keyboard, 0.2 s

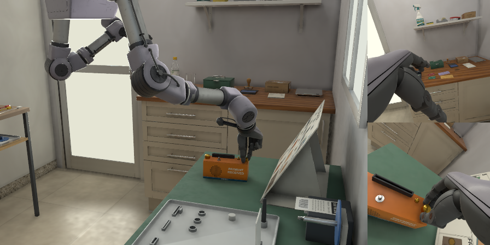R 218 466 1256, 0 100 0, 42 0 91, 17, tips 15 29 125, 22 60 126, 5 60 126, -11 40 66, -27 37 60. L -183 98 1850, 58 77 26, -14 41 -90, 96, tips 15 13 123, 26 -106 124, 5 -107 125, -16 -106 122, -40 -102 103. Base. Camera 550, 0 26 97, 100 1 0

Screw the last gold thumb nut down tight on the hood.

R> x17 thumb 4 33 -17 index -2 -15 -7 middle 0 -14 -9 ring 0 0 -3 little 0 0 -2
